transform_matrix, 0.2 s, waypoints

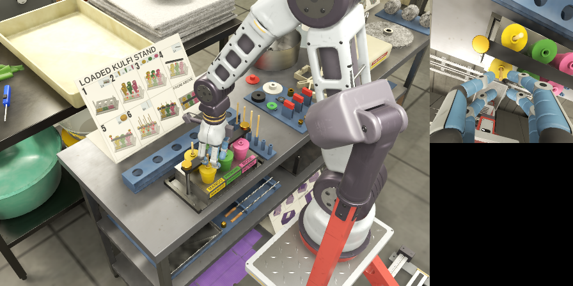R 594 62 164, 0 1 -100, 40 -92 -1, 20, tips 18 -18 146, 18 18 147, -18 17 147, -18 -16 146. Camera 36 609 992, 51 -50 -70, -70 -72 0
matrix: 0.917 0.398 -0.003 0.594 0.398 -0.917 0.005 0.062 0.000 -0.006 -1.000 0.164; gripper: 0.020; thumb: 0.018 -0.018 0.146; index: 0.018 0.018 0.147; middle: -0.018 0.017 0.147; ring: -0.018 -0.016 0.146

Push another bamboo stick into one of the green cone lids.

matrix: 0.917 0.398 -0.002 0.601 0.398 -0.917 0.005 0.055 0.000 -0.006 -1.000 0.204; middle: -0.018 0.018 0.147; ring: -0.018 -0.017 0.146
